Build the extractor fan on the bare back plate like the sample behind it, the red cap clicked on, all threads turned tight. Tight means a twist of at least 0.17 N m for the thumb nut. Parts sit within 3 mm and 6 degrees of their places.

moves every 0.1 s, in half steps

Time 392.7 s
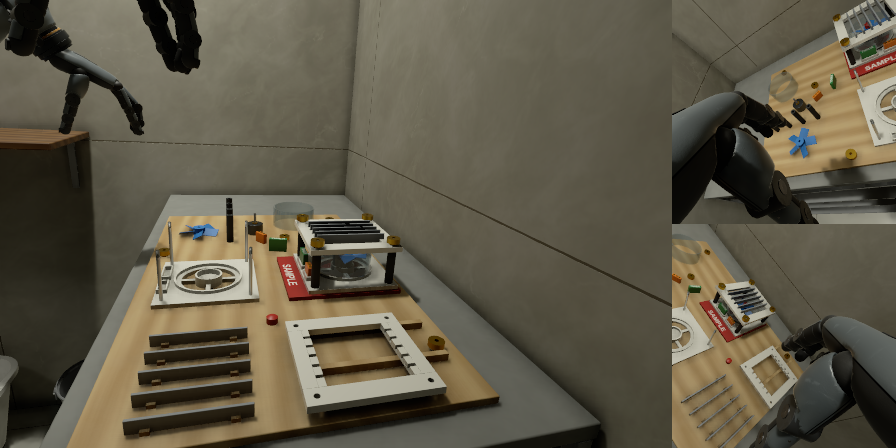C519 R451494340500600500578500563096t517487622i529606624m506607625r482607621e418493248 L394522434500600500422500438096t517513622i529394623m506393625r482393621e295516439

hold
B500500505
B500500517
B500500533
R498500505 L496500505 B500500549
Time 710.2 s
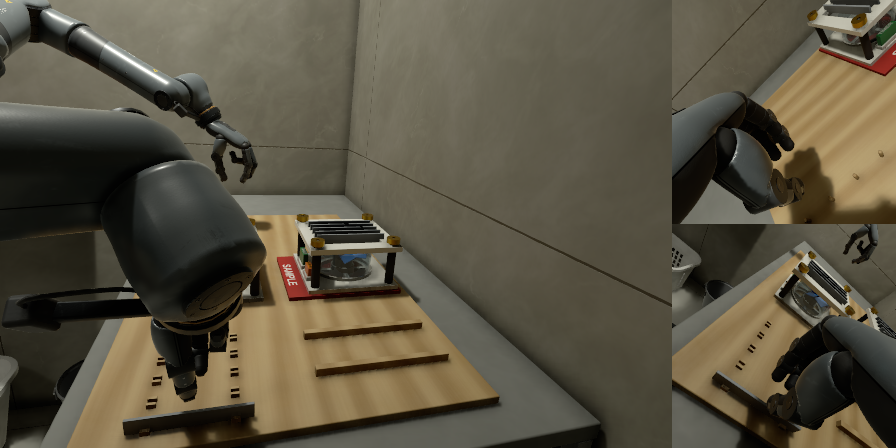C519 R470569330498600508470492595013t517532624i525561624m506561625r487540567e420506244 L441552486500600499400500491030t517477623i526430625m506430625r487460567e334471476

hold
hold
hold
R498520501
R498540501
R498546501
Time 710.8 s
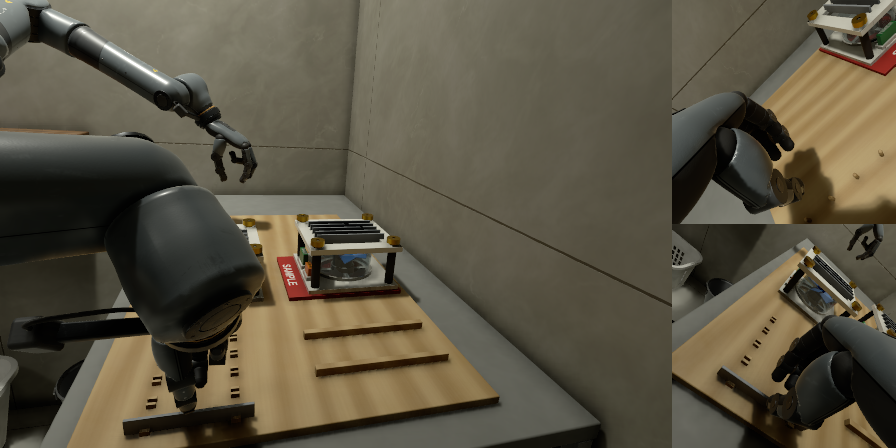C519 R469574330498600508470492595013t517532624i525561624m506561625r487540567e420508244 L441552486500600499400500491030t517477623i526430625m506430625r487460567e334471476

R501540502t500503500i500498500m500497500
R500526500t500506500i500496500m500495500e504504503
R498510501i500496500m500495500e503496501
Rt500505500i500495500m500495500e500498500
Rt500505500i500495500m500495500
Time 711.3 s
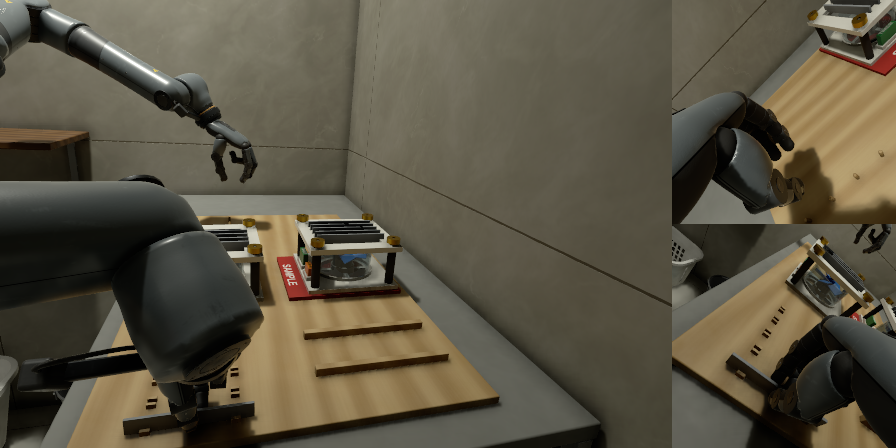C519 R469580331498600508470492595003t517537624i524557625m506556625r487540567e421510245 L441552486500600499400500491030t517477623i526430625m506430625r487460567e334471476

Rt500503500i500495500m500495500
Rt501505498i500498499m500498498
Rt502515494i500494497m500494496r500500498
Rt503524489i499490495m500490494r500500497
Rt503526488i499488495m500488494
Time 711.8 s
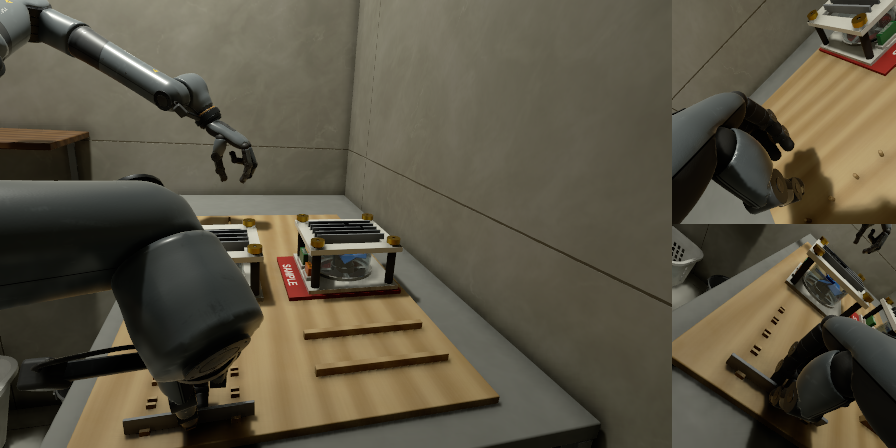C519 R469580330498600508470492595000t517539623i524555624m506554624r487540565e421510245 L441552486500600499400500491030t517477623i526430625m506430625r487460567e334471476

Rr500500497
R500496500t504524490r500500497
R501476502
R499454507r500500497
R492436529
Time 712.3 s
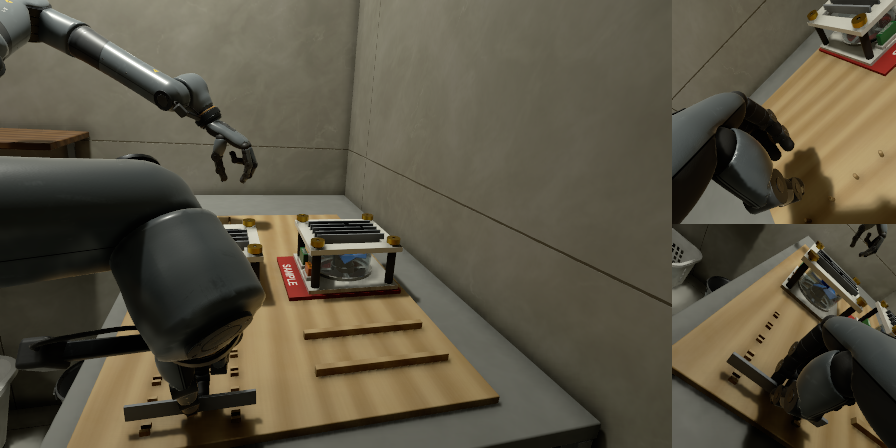C519 R469575331498600508470492595000t516540623i524555624m506554624r487540561e421508245 L441552486500600499400500491030t517477623i526430625m506430625r487460567e334471476

R488426551
R485432571r500501497
R480446584
R479458594
R476466598e547516543
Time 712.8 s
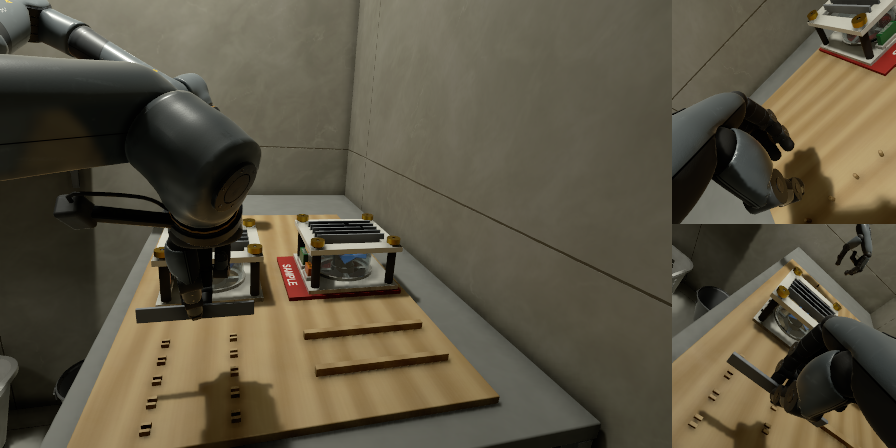C519 R464558351498600507470492595000t516540623i524555624m506554624r487541557e428509251 L441552486500600499400500491030t517477623i526430625m506430625r487460567e334471476

R476470598r500502499e548516550
R476476598e547520557
R474482599e548516563
R473486601
R475488600
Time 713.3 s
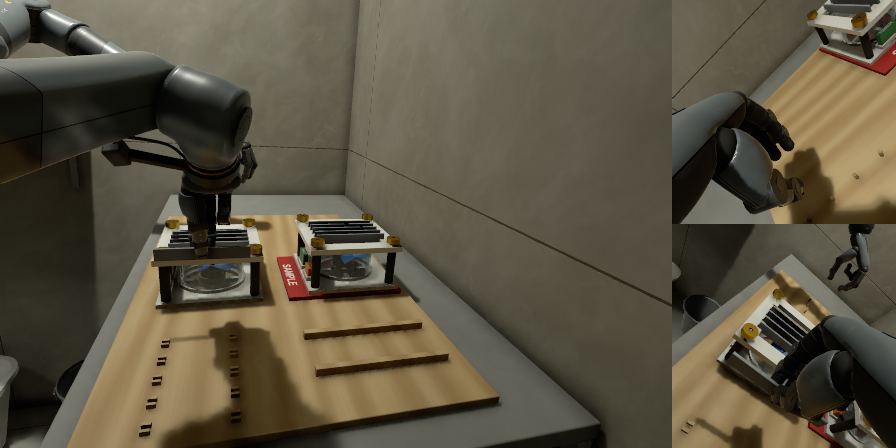C519 R457552378497600507470492595000t516540623i524555624m506554624r486543556e442513268 L441552486500600499400500491030t517477623i526430625m506430625r487460567e333471476

R476490602503498501500
R475496600
R475500600502500499500
R475504600
R474510599e516502588
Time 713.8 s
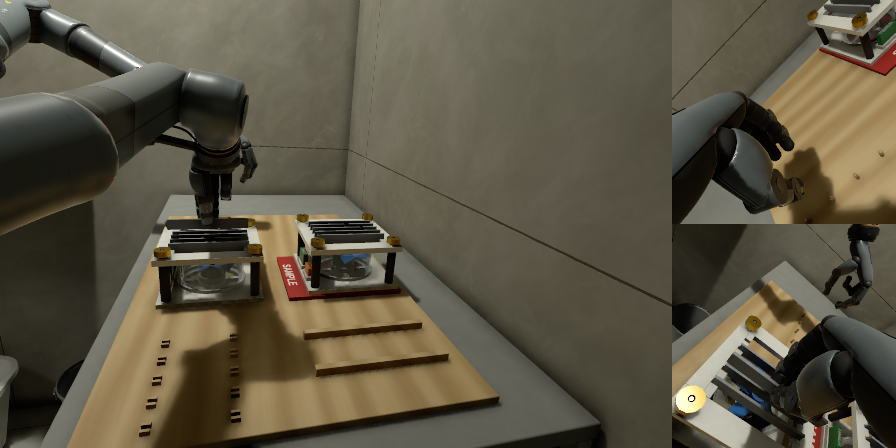C519 R451551403497600508469492595000t516540623i524555624m506554624r486543556e451517293 L441552486500600499400500491030t517477623i526430625m506430625r487460567e333471476

R478520583
R484526562
R493524535
R499518512
hold
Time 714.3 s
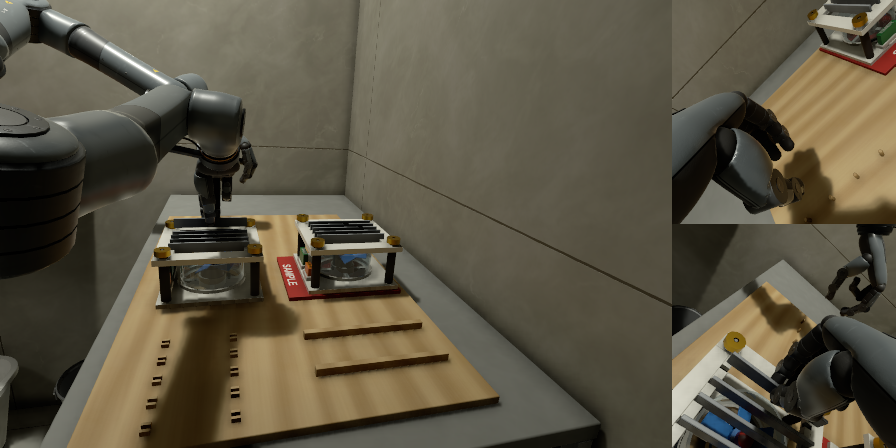C519 R446557421497600508469491595000t516540623i524555624m506554624r486543556e451518306 L441552486500600499400500491030t517477623i526430625m506430625r487460567e333471476

R501502497
hold
hold
hold
R499502498500498500500
